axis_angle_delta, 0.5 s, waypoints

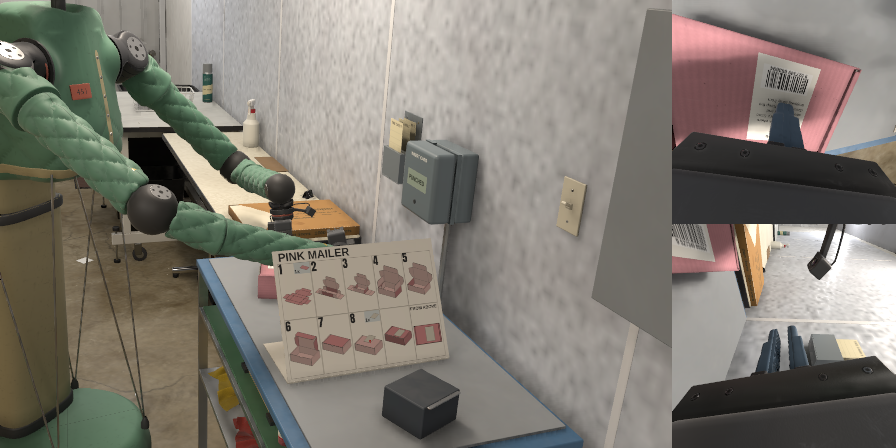R 842 189 180, -40 92 0, -24 -11 97, 12. L 699 162 93, 19 -11 -98, 39 -90 18, 0. Base. Camera 1493 -1657 893, -32 89 -33, 93 36 6

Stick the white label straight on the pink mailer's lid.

right position: 0.0 0.0 0.0
left position: 3.3 1.5 -0.7; rotation: 0.65 -0.76 0.01 0.1
base: 0.0 0.0 0.0
